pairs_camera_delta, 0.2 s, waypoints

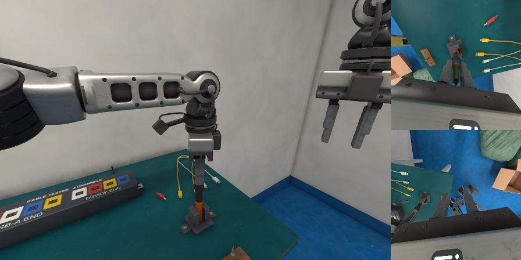R 276 15 308, 0 94 34, 82 20 -54, 34. L 10 111 392, 0 94 34, -1 -34 94, 20. Base. Camera 386, 0 -94 -34

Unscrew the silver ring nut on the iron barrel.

R: position x=+0 y=+0 z=+0 | L: position x=-1 y=+0 z=+0 rotation rx=+0.0 ry=-26.3 rz=-9.4 grip=-20
